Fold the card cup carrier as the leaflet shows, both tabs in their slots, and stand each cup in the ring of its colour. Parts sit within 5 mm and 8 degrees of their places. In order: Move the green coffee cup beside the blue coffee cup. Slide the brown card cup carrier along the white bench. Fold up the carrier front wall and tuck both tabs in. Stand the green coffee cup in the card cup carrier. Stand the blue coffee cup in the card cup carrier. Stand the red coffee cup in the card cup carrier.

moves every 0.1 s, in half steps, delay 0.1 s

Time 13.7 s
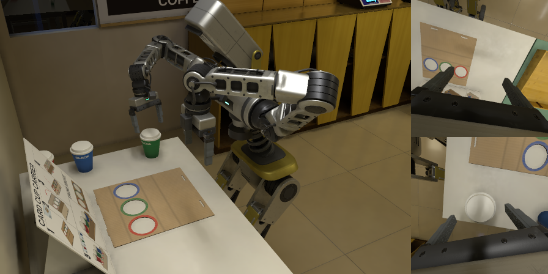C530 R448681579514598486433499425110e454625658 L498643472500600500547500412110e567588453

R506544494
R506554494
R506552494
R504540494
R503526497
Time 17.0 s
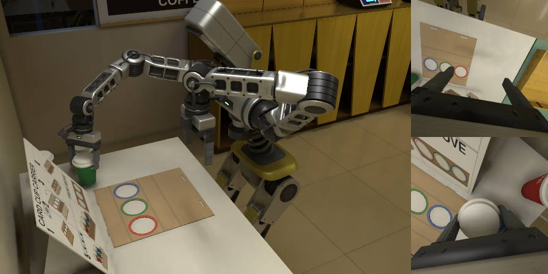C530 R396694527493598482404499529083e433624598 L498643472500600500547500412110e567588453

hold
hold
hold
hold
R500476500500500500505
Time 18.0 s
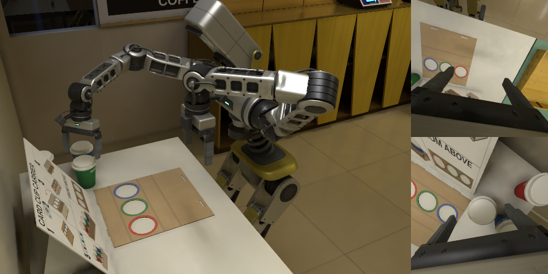C530 R401677525492598482406499535110e435615599 L498643473500600500547500412110e567588453

R605510456504550494460
R605526456504558494460e519468456
R600542458504562494474e521476442
R593558462504562494500e520490434
R580574467504556494500
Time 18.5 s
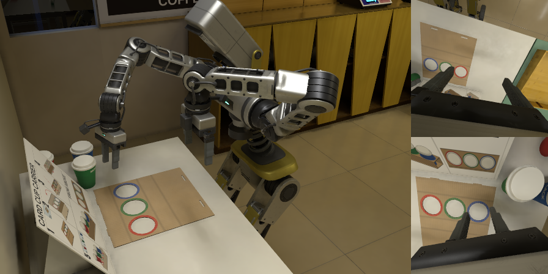C530 R428686513490599491436500577045e440608586 L498643472500600500547500412110e567588453

R565578474503546497500
R545564483502528499500
R528544488500512500500
R515526493
hold
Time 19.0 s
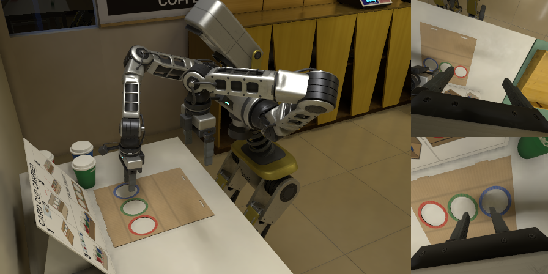C530 R439701508489599495456500590045e443613575 L498643472500600500547500412110e567588453

R502502499
hold
R500500500500502500500
hold
hold
R496520499
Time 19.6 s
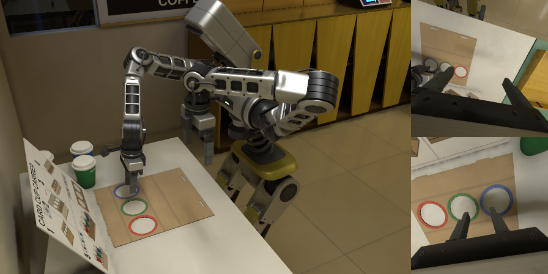C530 R439701508489599495457500590045e443613575 L498643472500600500547500412110e567588453

R490540497
R490548497500502500500
R493542498
R497532497
R497522499
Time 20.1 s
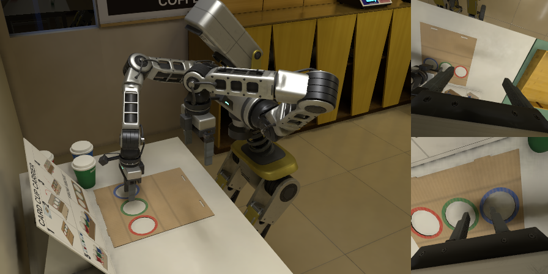C530 R438711508490599496457500591045e442619572 L498643472500600500547500412110e567588453

R498512501
R500504500
hold
R500504500500500500469
hold
hold
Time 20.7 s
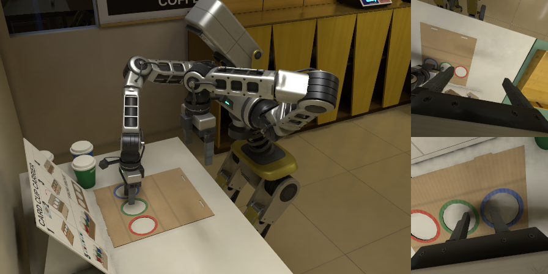C530 R437712508489599495457500590032e442620572 L498643472500600500547500412110e567588453

hold
hold
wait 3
R513502514
R527500529
R539500548e491482530
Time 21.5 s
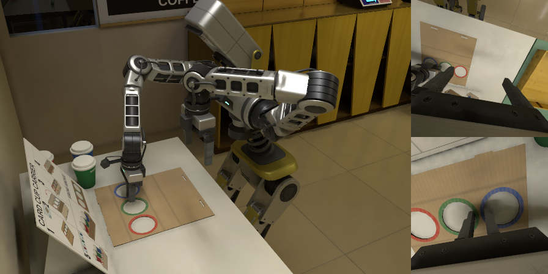C530 R440712510489599495457500591023e442618573 L498643472500600500547500412110e567588453

R542500562e487482542
R534500575e484482554
R522500583502502499500e478494567
R504500587501506497500e472512586
R485500587499508498500e474520598
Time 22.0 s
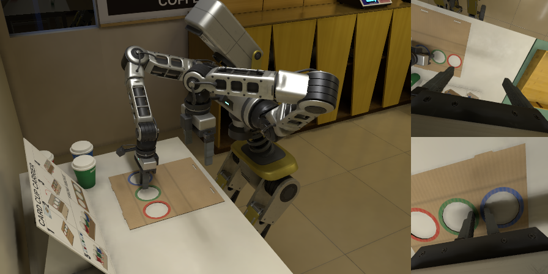C530 R447712531489599495459500591023e437616590 L498643472500600500547500412110e567588453

R472500586500510500500e478528604
R464500582500510500500e486534608
R460500581502512499500e495532605
R460500581502512499500e505532602
R460500581500510500500e515524600
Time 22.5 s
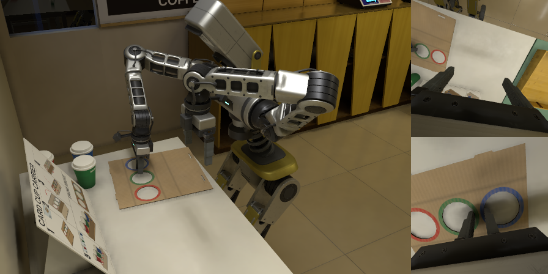C530 R438712554489599496469500595023e434624619 L498643472500600500547500412110e567588453

R462502580500510500500e522526596
R464500575500510500500e526528584
R467500566500508500500e528520569
R475500551
R482500535502502499519
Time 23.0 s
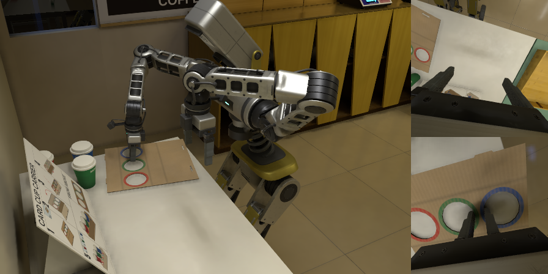C530 R429712572489599497475501597023e441630641 L498643472500600500547500412110e567588453

R491500518
R497500505
hold
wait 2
R497482510496506499500 L519518494501490497500
R494464519487514498508 L541538484504478492500
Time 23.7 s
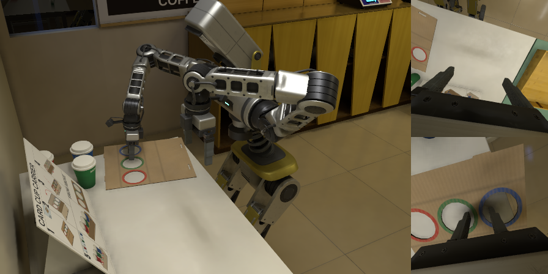C530 R427712575490599497476500597042e443630644 L498643472500600500548500412110e568589452

R496460518471534491500 L566556476506464487500
R496466512455554479500 L581572471507450483500
R495470510445566470500 L588580468507442478500
R493474511444570466500 L589578470507440477500
R491480511455558467500 L572564476504450480500
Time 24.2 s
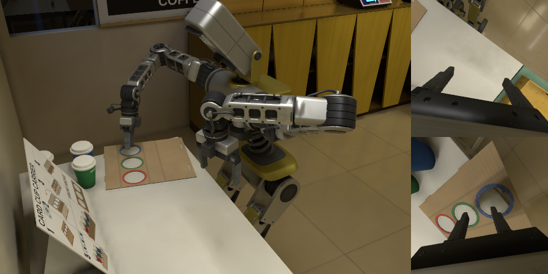C530 R426702579498593464523535591050e460637664 L518661465513599509579495439110e583606445

R491486510467544471500 L555550481503460484500
R492490507472536474500 L545542485501466485500
R494490506474534473500 L542542488502468487500e532542500
R492490507473534471500 L533542497506470494500e537500517
R492494509475532468500 L525540506513470502500e539464533
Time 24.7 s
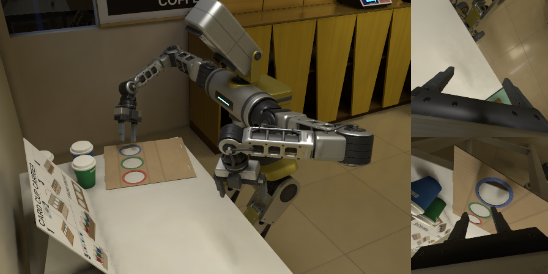C530 R424698582501578437566546559050e469639670 L532674461521596520595485471110e593618445

R492496509476532468500 L520540510519470506500e532448540
R491492510473536465500 L513540514522466509460e525452538
R487492513466544450500 L495540535531458517460e522474528
R482494517459552436500 L473536558540452524460
R479494518458554426500 L454526569545450527460
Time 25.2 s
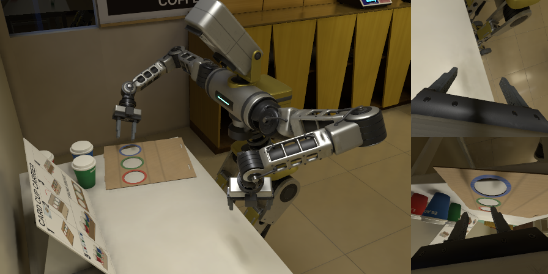C530 R421697585501557418595524518050e473641673 L534685468500589546600499503070e601610453

R477496520459552421500 L441512570550452530500
R474500522460548419500 L433502576553456531500
R472504524459544417500 L428498579551462527500
R470506525459540415500 L422500588541476514500
R469510527460534412500 L419506593526490502500
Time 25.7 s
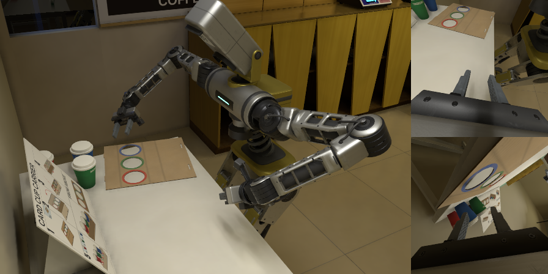C530 R414697591490525404583449478050e470641671 L517688488457556571589511545040e600621448

R466518531461528410500e460508476 L421508598515502493500
R465526533461522410500 L422508600508508493500
R468536530463514415500e454532465 L421508596504512494500e397656469
R474544524470506430500e457544462 L421508596501514496500e373646488
R484558514478504448500 L421512596497514497500e356620504
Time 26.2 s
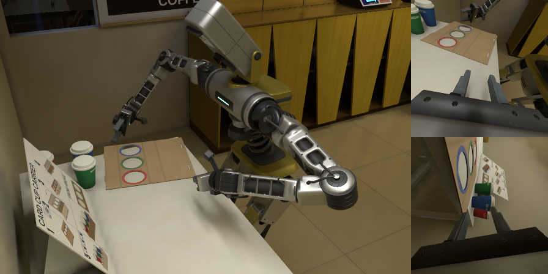C530 R406703599481504402518402493050e458647663 L495690514464549579591501541040e575658438

R494554500490502478500 L423518596497514497500e355596520
R499528496499500496500 L429532589497510499500
R501512497 L441542581497506499500
L464544556
R500502500 L483540531
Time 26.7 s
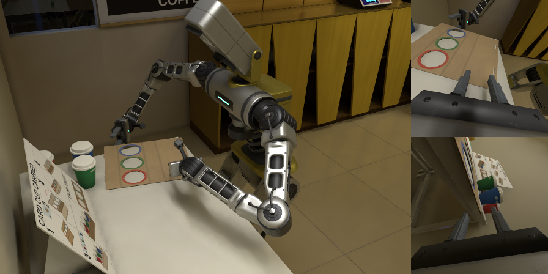C530 R404712599480500402500400500050e454652658 L477698539473551582595499532040e544678446

L494528513
L497512503
hold
hold
R496500482 L498514507
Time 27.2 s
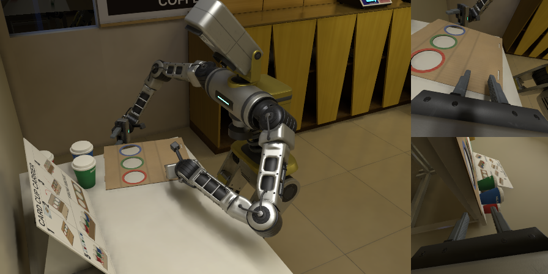C530 R404713599480500402500400500050e454652658 L476703541473551581595500532040e544680448

R492498465 L496526514
R491498455 L497532516
R492500456 L498530511
R492500458 L498524507
R494500464 L499518503
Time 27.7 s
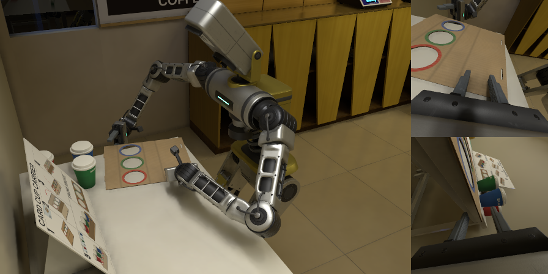C530 R402712590480500402500400500050e452653655 L475709544472551581595500532040e543684451

R497500478 L500514500
L501518497
hold
R498500501500500500460
R498500501500500500460
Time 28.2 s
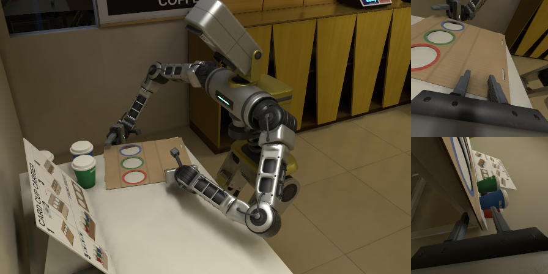C530 R402712586480500402500400500050e451653654 L475710545472549582595500532040e543684451

R500500500500500500460
R500500500500500500483
L503520497
hold
L503518497495500497500
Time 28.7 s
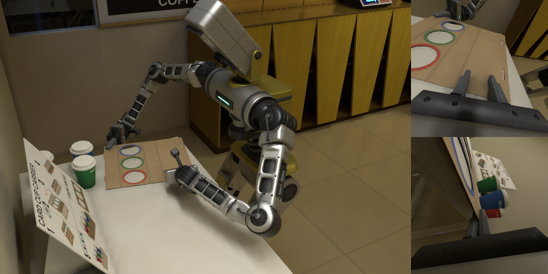C530 R402712586480500402501400500002e451653654 L475710545472549582595500532040e544684451

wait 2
R500484500497500510500
R501466502493500523500
R505448503489500537500
R511434502486500547500
R519424506485500556500
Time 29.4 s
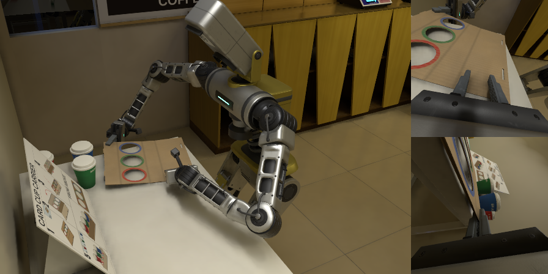C530 R402704586481491402521402505002e454651657 L475710545472549582595500532040e544684451

R528420507484500560500
R537422509483500561500
R543424509483498563500
R550430511483498563500
R557436512483498563500
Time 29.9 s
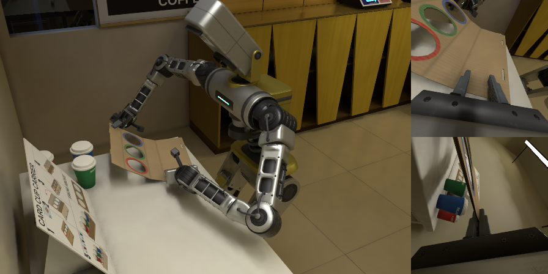C530 R412683588493469405570431517002e460647664 L475710545472549582595500532040e544684451

R562444515483498563500
R567452517483498563500
R572462518484498565500
R574470519484498565500
R576478519483498563500
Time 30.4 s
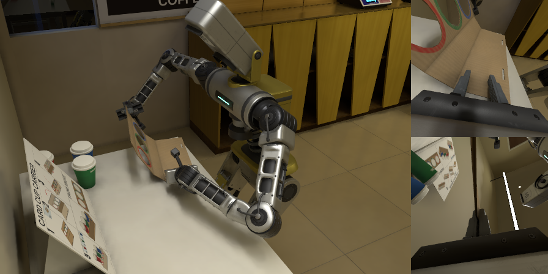C530 R429669593515457411596484524002e467642669 L475710545472549582595500532040e544684451

R577486521484498565500
R577494521484498565500
R577500521484498565500
R577508521484498565500
R574514519482498565500e527494512 Le500500500
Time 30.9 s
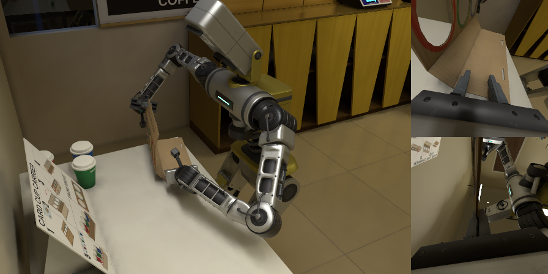C530 R450666598540461417588543522002e473638673 L475710545472549582595500532040e544684451

R570522519482498565500
R567528517483498567500
R563534517484498565500 L501520496
R556540517484498565500
R549544515484498565500
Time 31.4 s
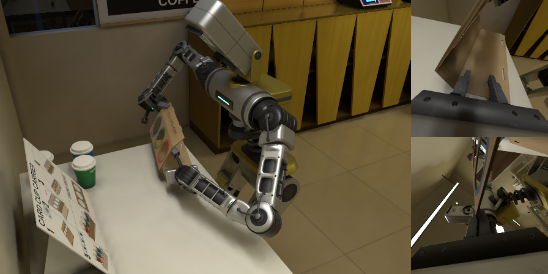C530 R469673603558478422548587512002e481636676 L475710545472549583595500532040e544684451

R541548514484498566500
R533548510484498566500
R526548508484498566500
R519548506484500566500e532502508
R513548506484500565500
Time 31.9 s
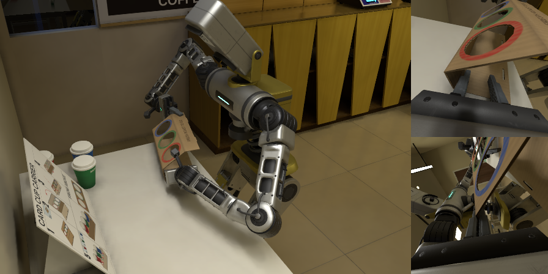C530 R479685605564504423491600498002e488634678 L475710545472549583595500532040e544684451

R506544504484500565500
R501542502484500566500
R496538501484500566500
R491534499484500565500e542504507
R487532498484502565500e544510504
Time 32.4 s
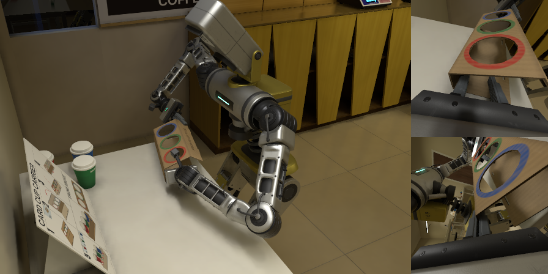C530 R481696606555528421438576484002e497634680 L475710545472549583595500532040e544684451

R484530497484502565500e550512504
R482528498484502565500
R482524498483502563500
R482520498486502558500
R484516497487502549500
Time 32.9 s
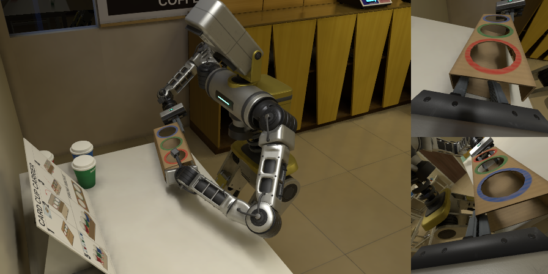C530 R477703605534542416407527476002e509638680 L475710545472549583595500532040e544684451

R487512498489500537500
R489506499492500526500
R494504500494502515500
hold
hold
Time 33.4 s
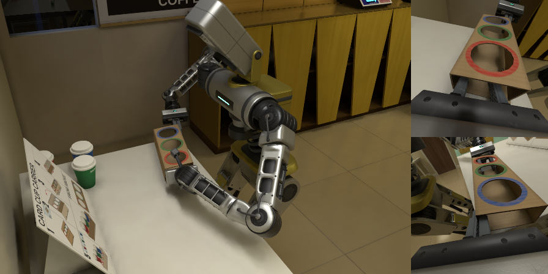C530 R475706604523544413403501475002e514640680 L475710545472549583595500532040e544684451

R498498501498500501500
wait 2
R496502501
R494506500
R494508500
R496508499
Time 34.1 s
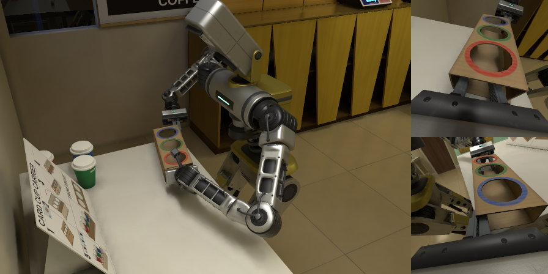C530 R474707604523544413403500475002e513640680 L475710545472549583595500532040e544684451

R496510501
R498510501
R498508501
R498508501
hold
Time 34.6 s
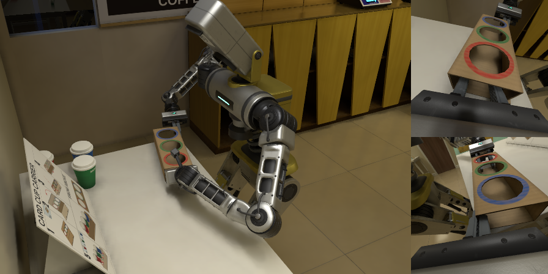C530 R474708604523544413403500475002e512641680 L475710545472549583595500532040e544684451

hold
R498502501e508508499
R498498501
R500492500
R500490500
R500490500
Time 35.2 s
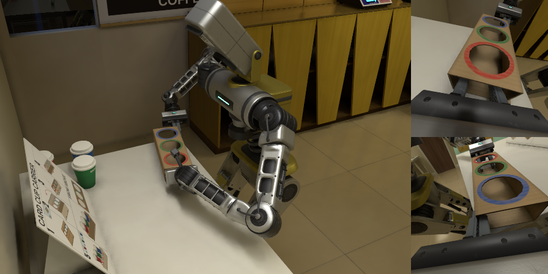C530 R474708604523545414403500475002e513641680 L474710545472549583595500532040e544684451

hold
hold
hold
R500502500
R498506501 L503518495
R498506501 L507504483
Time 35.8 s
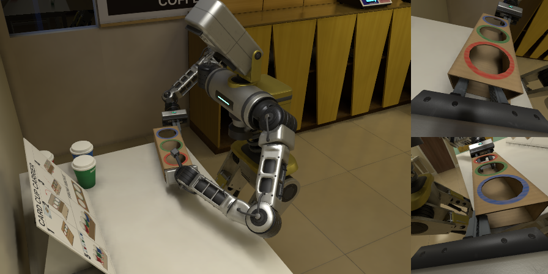C530 R474708604523544413403501475002e513642680 L475710545472549582595500532040e544684451

L512488466
L519470439
R499500498 L525458411
R488500489 L522454397496500499500
R474500479 L518450397490500497500
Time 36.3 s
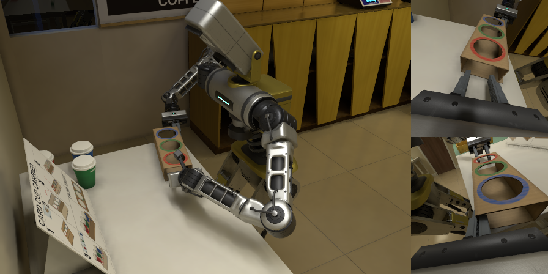C530 R473708603523543413403500475002e512642680 L480702526472552581594500533040e555673442

R461500471 L515450400484502497500
R452500465 L514454404482502496500
R452500464e432498498 L510466425485500494500
R454500465e426490493 L507476447490500497500
R461500473e436484492 L504488473
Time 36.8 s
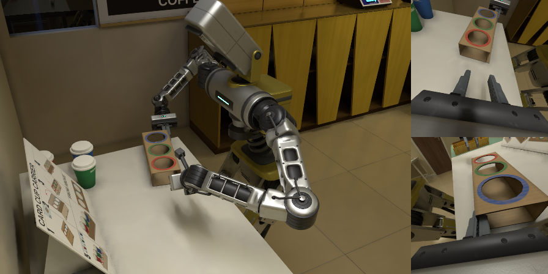C530 R461708594523543413403500475002e495643679 L483691504474563573595501532040e564660437

R472502480500502500520e453490491
R485500488e475496494 L500500500
hold
hold
hold
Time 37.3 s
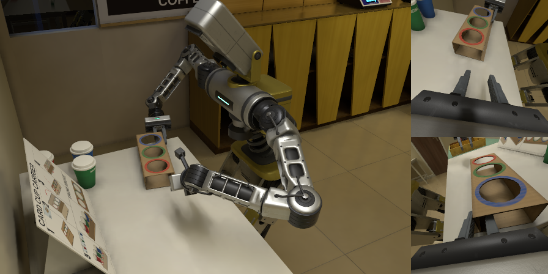C530 R457708591522543413403500475022e488641678 L483691503474563573595501532040e565660437

hold
R495500523
R490496546e515484506
R484492560e516486503
R475486557501498502500
R451464529506498504500
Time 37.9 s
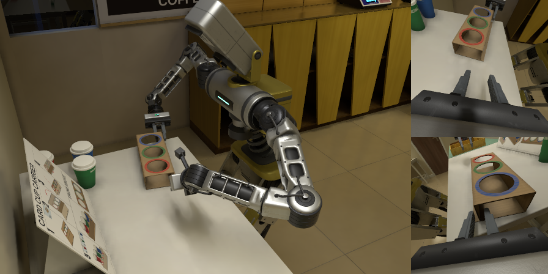C530 R455707601522543413403500476022e492639679 L483691503474563573595501532040e565659437

R430440494512496504500
R420430468520494508500
R418430456525494513540
R421438442530494515540
R428450429533492516540
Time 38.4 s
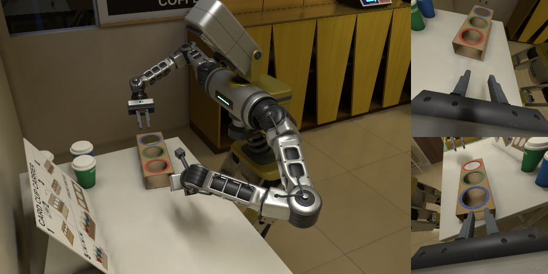C530 R435690597522559422404497471049e480638675 L483691503474563573595501532040e565659437

R433462415535490518540
R437470407537490517500
R440478404537490517500
R443484401537490517500e390478394 Le502500499
R445490398537488515500e399468376
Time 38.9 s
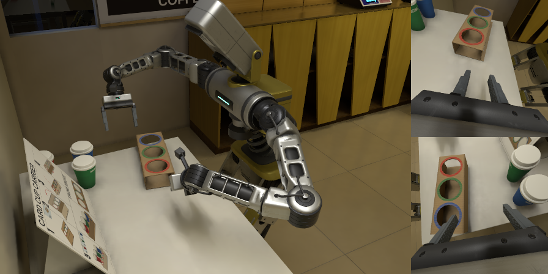C530 R418681573517585449409494459102e449636654 L483691503474563573595501532040e565659437

R445494398536488513500e413464361
R446502398533490510500
R446504398529490511500
R449508399522492509500
R453508404515494506500
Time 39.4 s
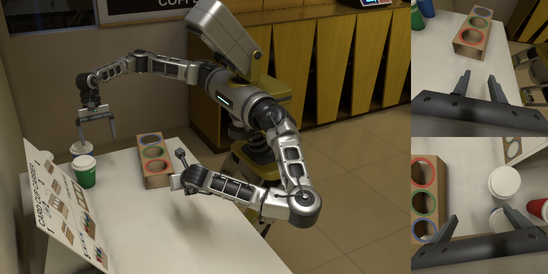C530 R403680544511597479414499449102e433629614 L483691503474563573595501532040e564659437

R464510426507496502500
R477508451503498501500
R485506475
R492504490
hold
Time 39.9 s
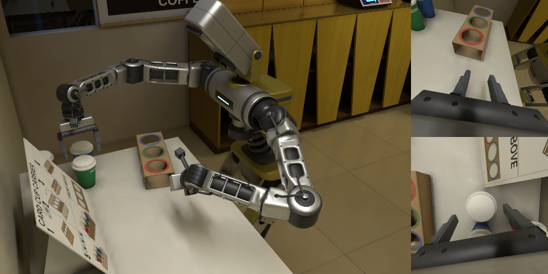C530 R396682529510598485415500447102e433630596 L483691503474563573595501532040e564659437

hold
hold
R501522496
R503544490
R503556490
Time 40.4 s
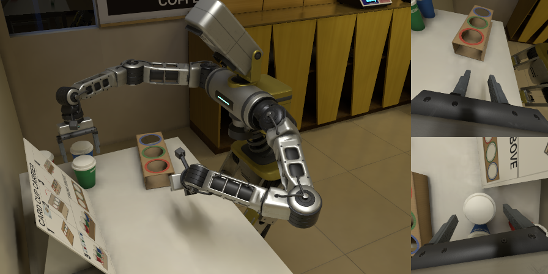C530 R396687528510598485415500447102e432632596 L483691503474563573595501532040e565659437

R504554492
R504540494
R503524497
R501512497
R500504500
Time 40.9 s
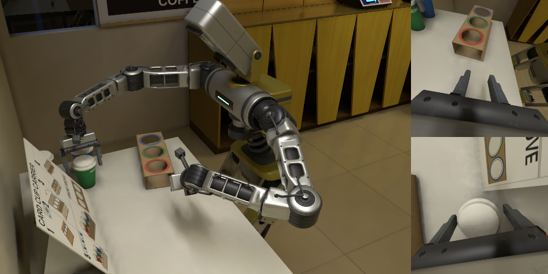C530 R396696527510598485415500447102e432637595 L483691503474563573595501532040e565659437

hold
R500498500500500500477
hold
R500500500
hold
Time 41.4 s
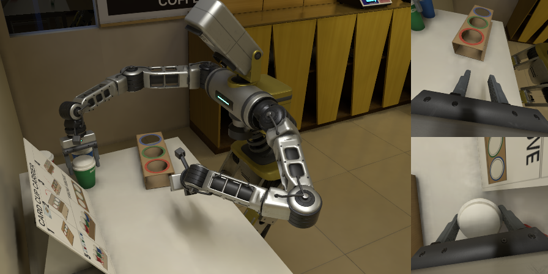C530 R396696527509598484415500447083e432637595 L483691503474563573595501532040e565659437

hold
R500500500500500500495
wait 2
R504478505
R513454514
R536440537500492500500
R559440562500482500500
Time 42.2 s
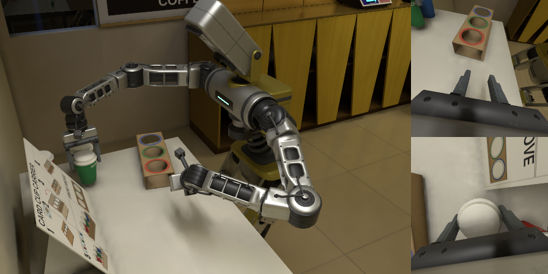C530 R400688531510598485417500445083e432633601 L483691503474563573595501532040e565659437

R576446582500476500500e507466607
R585454589502472499500
R590462592501468497500
R593464587499466498500
R604472577501466497500
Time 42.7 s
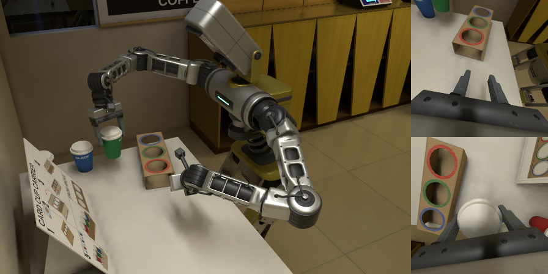C530 R423677554513598487434499425083e436627630 L483691503474563573595501532040e565660437

R613482559501468497500e527492562
R614498531501472497500
R608508506499478498500
R582512491499488498500
R553510488
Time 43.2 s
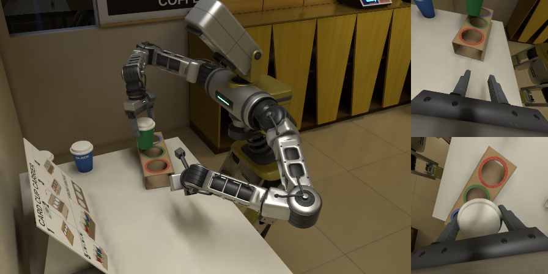C530 R451676561515598491452499412083e440627638 L483691503474563573595501532040e565660437

R527506491500498500500
R511502496
hold
hold
hold
R501520497
